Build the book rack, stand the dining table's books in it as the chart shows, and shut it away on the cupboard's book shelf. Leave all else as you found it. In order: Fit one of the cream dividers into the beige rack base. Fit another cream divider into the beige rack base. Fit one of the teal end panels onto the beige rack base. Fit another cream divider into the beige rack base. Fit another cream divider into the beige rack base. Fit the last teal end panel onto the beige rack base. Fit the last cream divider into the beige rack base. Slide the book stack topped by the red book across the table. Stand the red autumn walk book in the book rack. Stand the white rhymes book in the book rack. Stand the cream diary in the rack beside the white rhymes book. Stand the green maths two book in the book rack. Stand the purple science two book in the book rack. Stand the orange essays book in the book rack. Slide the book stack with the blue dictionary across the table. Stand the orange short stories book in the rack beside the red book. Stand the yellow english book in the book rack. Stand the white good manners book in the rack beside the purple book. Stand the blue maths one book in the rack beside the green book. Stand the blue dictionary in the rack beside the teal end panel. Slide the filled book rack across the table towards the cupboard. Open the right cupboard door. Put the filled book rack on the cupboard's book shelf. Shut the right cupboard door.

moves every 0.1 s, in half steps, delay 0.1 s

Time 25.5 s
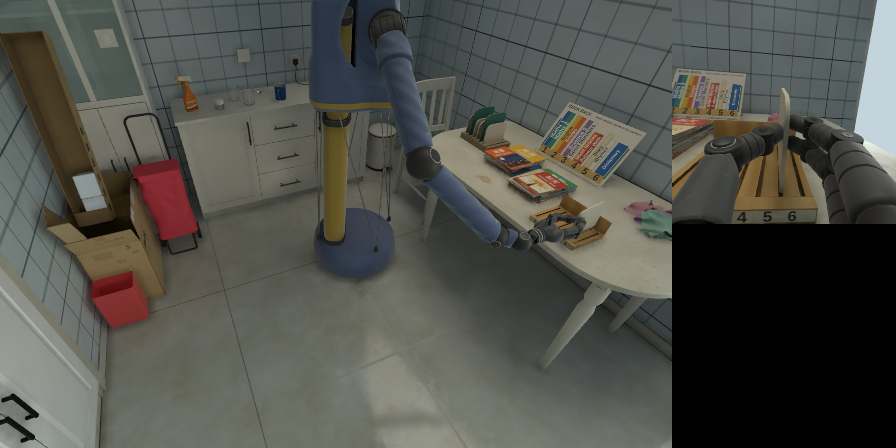C540 R739722525593490535535500406000t500490675i515512678m485512678e575657527

R496502500497500510500e497492494
R503498504496500511500
R503496504
hold
hold
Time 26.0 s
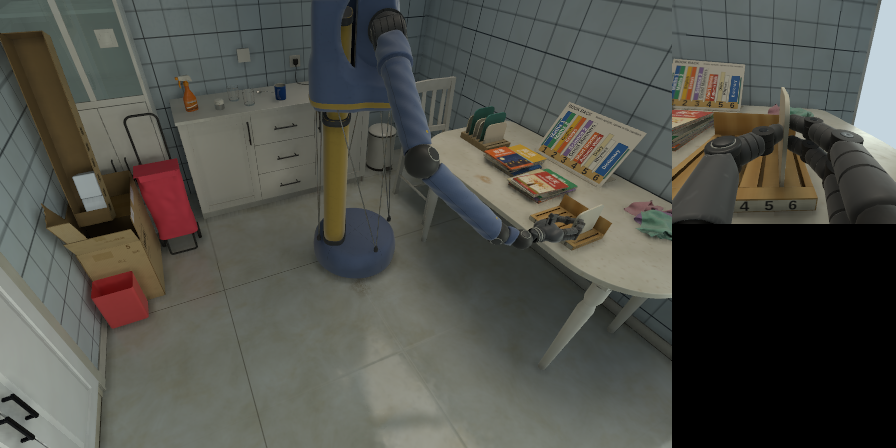C540 R739724525594497535535500406000t500490675i515512678m485512678e574653524

hold
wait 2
R497494501
R496494500
hold
R497496501
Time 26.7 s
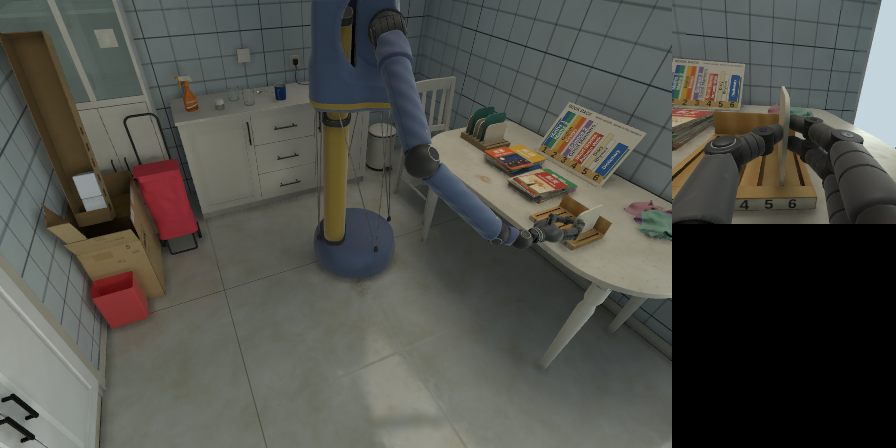C540 R739724525594497535535500406000t500490676i515512678m485512678e573653524

hold
hold
Rt500508496i500491496m500491496e501512507
Rt500500501i500499500m500499500
R496496503t500499500i500501500m500502500
Rt500498500i500503500m500503500e501510507
